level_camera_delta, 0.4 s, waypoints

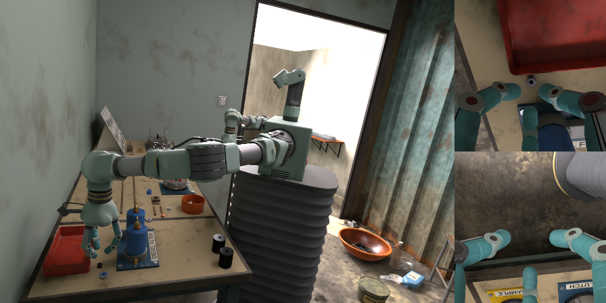R 47 418 1514, 0 100 0, -33 0 -94, 50, tips 0 -33 147, 28 17 146, -28 16 146. L -294 490 679, 1 100 0, -68 0 73, 24, tips 0 20 147, 17 -10 147, -17 -10 147. Base. Camera 550, 3 24 97, 99 -13 0

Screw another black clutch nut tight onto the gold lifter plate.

R500500500500500500501t500500500i500500500m500500500 L500511500500500500501t500500500i500500500m500500500 B500500500
